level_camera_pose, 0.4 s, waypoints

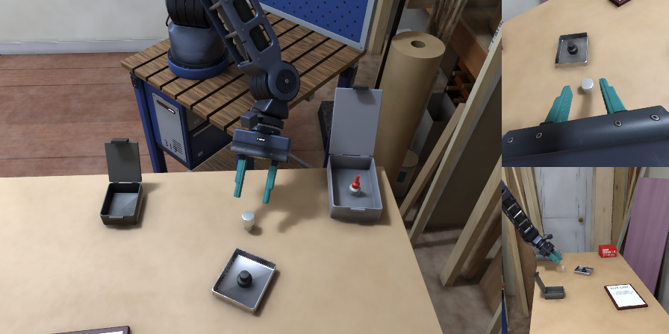R 4 642 542, -19 66 -73, -97 0 26, 46. Camera 718, 0 72 69, 100 0 0
R501661386481566427403500526046

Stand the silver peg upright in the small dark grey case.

R499670379481566427403500526056
